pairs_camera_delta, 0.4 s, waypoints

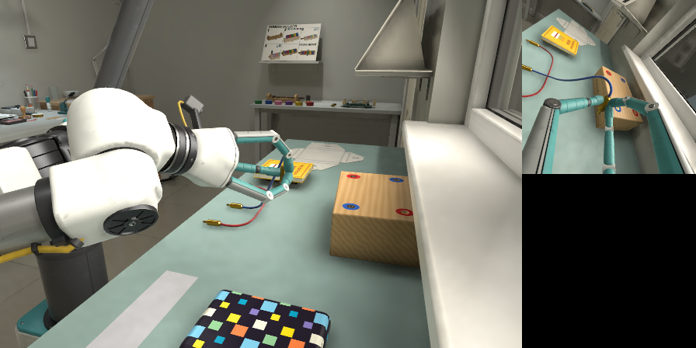R 41 -2 572, 66 12 74, 74 3 -67, 5, tips 0 -17 198, 4 2 199, -4 2 199. Base. Camera 340, 0 -95 -32

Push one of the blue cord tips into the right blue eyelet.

position x=+63 y=-12 z=+14 rotation rx=-0.4 ry=+7.0 rz=+2.5 grip=+7 thumb thumb_x=+0 thumb_y=+13 thumb_z=-4 index index_x=-19 index_y=-10 index_z=-9 middle middle_x=+19 middle_y=-10 middle_z=-9 | base forward=+0 left=+0 turn_left=+0.0
